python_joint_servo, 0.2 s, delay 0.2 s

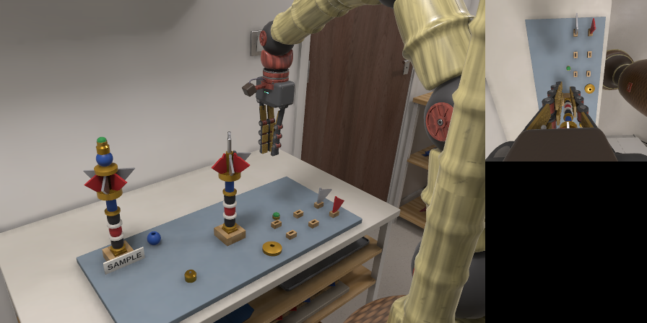R joints 11 11 21 85 2 62 74, 607 -104 1022, 0 2 -100, -100 -7 0, 16. Torso joints 139. Base. Camera -172 520 1471, 74 -51 -44, -56 -83 1
arm.servo_j([0.192, 0.192, 0.370, 1.492, 0.026, 1.090, 1.294])
arm.gripper.move(0.016)
torso.move(0.139)
base.move(0.000, 0.000, 0.000)

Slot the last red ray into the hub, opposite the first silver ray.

arm.servo_j([0.390, 0.197, 0.434, 1.551, 0.041, 0.967, 1.085])
